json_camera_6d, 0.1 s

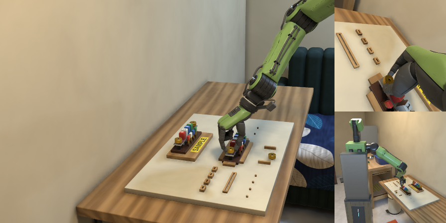R 205 118 1405, 2 94 35, -99 8 -15, 9, tips 15 30 124, 15 63 125, 7 44 67, -10 41 58. Base. Camera 1491, -5 -94 -34
{"arm": {"position": [0.205, 0.118, 1.405], "rotation": [0.164, 0.346, -0.924, -0.986, 0.078, -0.146], "gripper": 0.009, "thumb": [0.015, 0.030, 0.124], "index": [0.015, 0.063, 0.125], "middle": [0.007, 0.044, 0.067], "ring": [-0.010, 0.041, 0.058]}, "base": [0.000, 0.000, 0.000]}

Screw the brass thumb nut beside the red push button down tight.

{"arm": {"position": [0.204, 0.119, 1.404], "rotation": [-0.242, 0.355, -0.903, -0.970, -0.060, 0.236], "gripper": 0.000, "thumb": [0.016, 0.040, 0.121], "index": [0.016, 0.053, 0.123], "middle": [0.007, 0.044, 0.064], "ring": [-0.010, 0.042, 0.056]}, "base": [0.000, 0.000, 0.000]}
